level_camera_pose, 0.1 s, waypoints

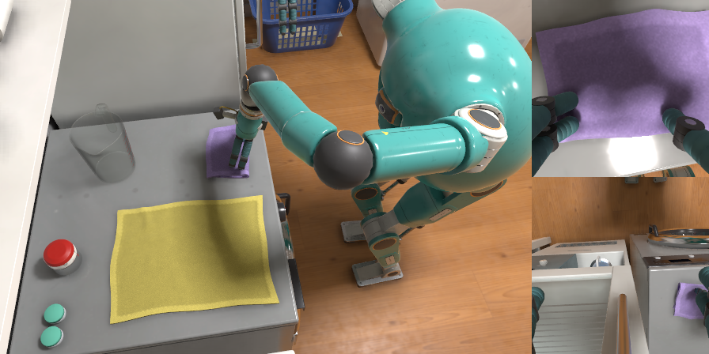R 37 624 915, 0 100 0, 14 0 -99, 126, tips 0 -75 146, 12 74 147, -12 74 147. L -70 849 658, -24 97 -1, 13 4 99, 71, tips 0 45 146, 12 -43 147, -12 -44 147. Camera 1725, -1 83 56, 100 1 0
R509656479500600500514500401126t500500500i500500500m500500500 L482712414476597499513504599071t500500500i500500500m500500500

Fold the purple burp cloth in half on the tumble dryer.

L485712415477597499513504599071
